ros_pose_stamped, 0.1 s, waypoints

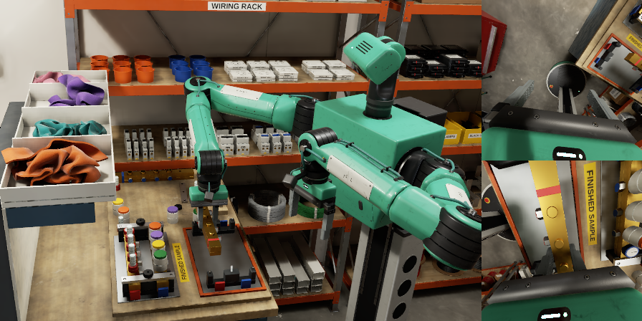R 441 -261 114, 0 0 -100, 94 -35 0, 32. L 400 141 325, 0 0 -100, 0 -100 0, 110. Base. Camera 1224 999 1039, -52 -74 -43, -83 55 6
right_pose: {position: {x: 0.4405, y: -0.2608, z: 0.1139}, orientation: {x: -0.822, y: -0.570, z: -0.002, w: 0.002}}
right_gripper: {position: 0.0318}
left_pose: {position: {x: 0.4003, y: 0.1406, z: 0.3249}, orientation: {x: -1.000, y: 0.000, z: 0.001, w: 0.000}}
left_gripper: {position: 0.1100}
base: {forward: 0.0000, left: 0.0000, turn_left: 0.000}

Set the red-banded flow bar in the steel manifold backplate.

right_pose: {position: {x: 0.4433, y: -0.2386, z: 0.1139}, orientation: {x: -0.822, y: -0.570, z: 0.000, w: 0.000}}
right_gripper: {position: 0.0216}
left_pose: {position: {x: 0.4001, y: 0.1401, z: 0.3250}, orientation: {x: -1.000, y: 0.000, z: 0.001, w: 0.000}}
base: {forward: -0.0005, left: 0.0000, turn_left: 0.000}
